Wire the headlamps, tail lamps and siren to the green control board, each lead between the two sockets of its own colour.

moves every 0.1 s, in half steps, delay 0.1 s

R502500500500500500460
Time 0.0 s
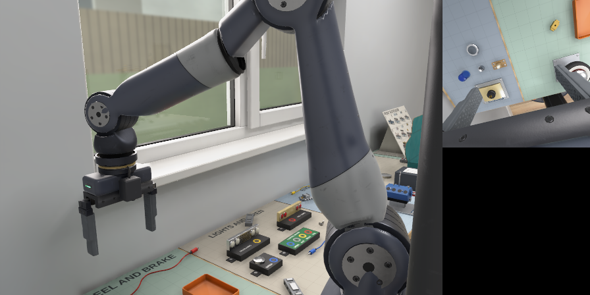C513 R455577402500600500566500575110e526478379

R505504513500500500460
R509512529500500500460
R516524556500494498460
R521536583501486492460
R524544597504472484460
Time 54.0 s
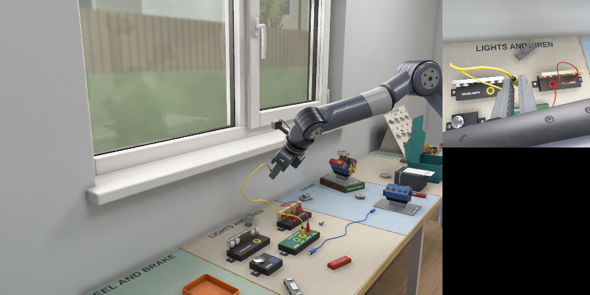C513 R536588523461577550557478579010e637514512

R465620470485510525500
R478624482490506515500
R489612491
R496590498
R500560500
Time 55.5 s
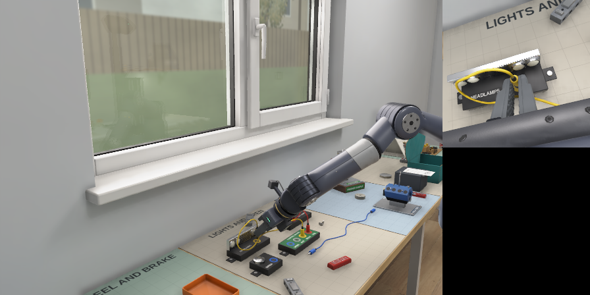C513 R526631516450574544566500575010e625542508

R502510500
R504510500
R504514500
R504520500498498500500
R504526500
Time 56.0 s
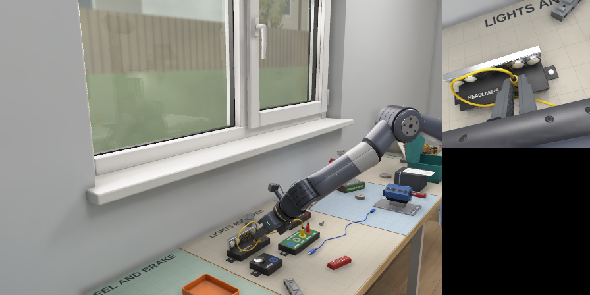C513 R526633516449574544566500575010e625543507

R502530500498500498500
R502534500
hold
R504526500
hold
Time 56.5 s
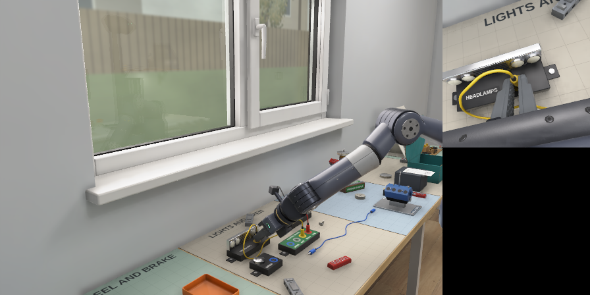C513 R526634516448573545566501575010e624545507

hold
R504510500
R504498500
R506494501
hold
hold
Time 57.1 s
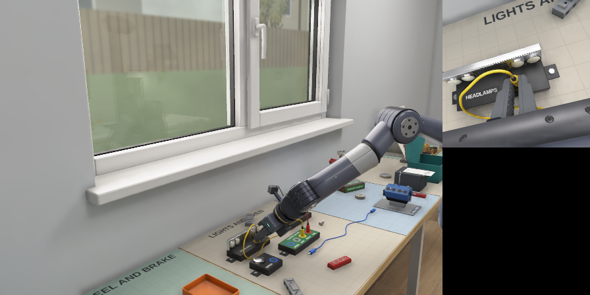C513 R526634516449574544565501576010e625544507

R504494498500500500510
hold
hold
hold
R504494500
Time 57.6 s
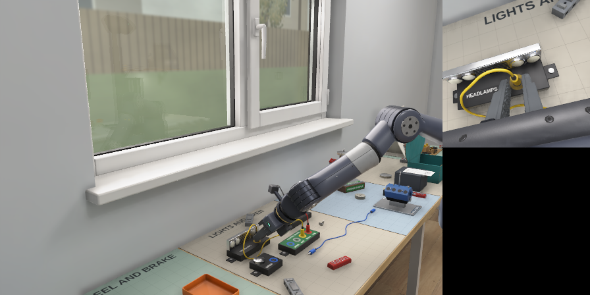C513 R526634515449574543565501576020e625543507

R511480493
R522460484498500500517
R546440469494502495500
R565430459487506489500
R573448460466514476500
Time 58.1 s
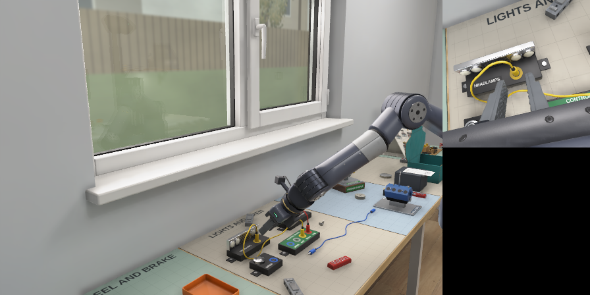C513 R533624510451577542566501575034e628534506

R570472469448522464500
R561486476438526463500
R554492482435530467500
R551494489435532471500
R553494494432538475500
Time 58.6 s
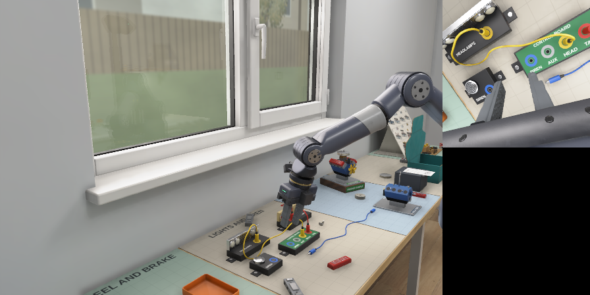C513 R550618504483598504584512554037e633520513

R555494496436542481500
R555496498437546487500
R552496500441550492500
R554496502444556494500
R554496504450562497500
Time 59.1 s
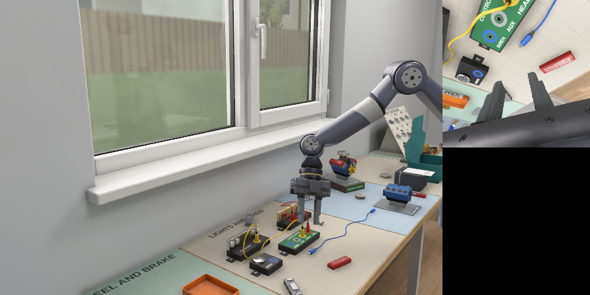C513 R564617503486588454598518504037e637512528

R552496504456564499500
R550496505464566500500
R547498511470568501500
R537498528474570499500
R526504543480570496500
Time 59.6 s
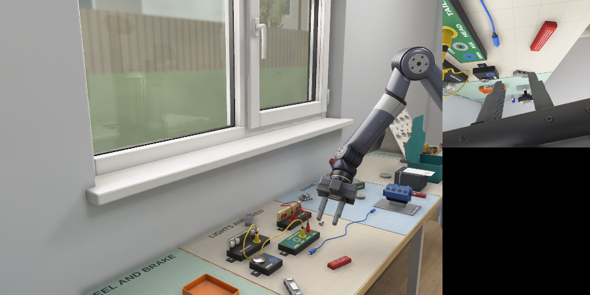C513 R578617506453569445581508441037e645502535

R508530537486554497500
R492556521492534497500
R487556509498516500500
R492536501
R498516498
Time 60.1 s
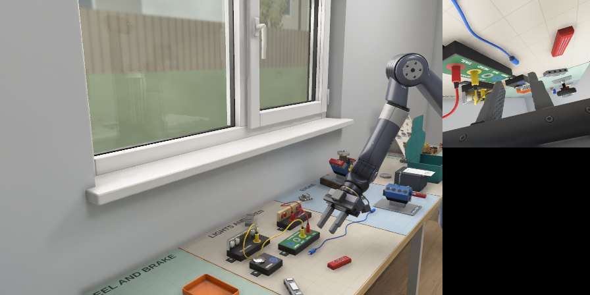C513 R578628512438567459555500417037e641507535

hold
hold
hold
R490506495498500500489
R477516487
R468526480500502500500
